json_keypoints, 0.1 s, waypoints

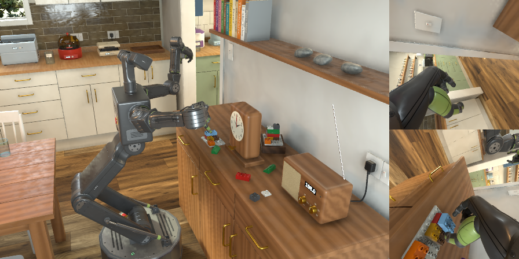R 422 -94 66, 52 2 -86, -5 100 -1, 27, tips 15 18 124, 15 75 125, 7 44 67, -10 40 59, -22 40 53. L 481 540 304, -8 61 -79, -99 -12 1, 26, tips 15 -18 124, 15 -75 126, 7 -43 74, -10 -40 66, -22 -39 59. Base. Camera -191 -1800 888, 27 87 -41, 95 -31 -2
{"right": {"points": [359.4, -95.5, 168.3, 422.6, -116.9, 65.8, 420.4, -70.2, 65.4], "thumb": [14.6, 17.9, 124.4], "index": [15.0, 74.9, 125.3], "middle": [6.8, 44.3, 67.4], "ring": [-9.9, 40.3, 58.7], "little": [-21.6, 39.5, 53.3]}, "left": {"points": [490.4, 467.4, 398.4, 458.1, 537.6, 303.8, 503.9, 543.2, 303.5], "thumb": [14.8, -17.9, 124.3], "index": [15.0, -74.8, 125.6], "middle": [6.5, -43.3, 73.7], "ring": [-10.1, -39.9, 66.1], "little": [-21.6, -38.7, 59.3]}, "base": [0.0, 0.0, 0.000]}

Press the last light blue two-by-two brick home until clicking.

{"right": {"points": [360.0, -113.1, 170.5, 423.1, -134.9, 68.0, 420.8, -87.4, 67.5], "thumb": [14.7, 17.0, 124.4], "index": [15.1, 75.6, 125.3], "middle": [5.8, 44.3, 72.4], "ring": [-9.9, 42.3, 63.7], "little": [-21.6, 39.5, 59.3]}, "left": {"points": [490.6, 466.8, 397.9, 458.1, 537.6, 303.8, 504.2, 543.3, 303.6], "thumb": [14.7, -18.1, 124.3], "index": [14.9, -75.0, 125.6], "middle": [6.5, -43.2, 73.8], "ring": [-10.1, -39.9, 66.2], "little": [-21.3, -38.6, 59.2]}, "base": [0.0, 0.7, 0.000]}
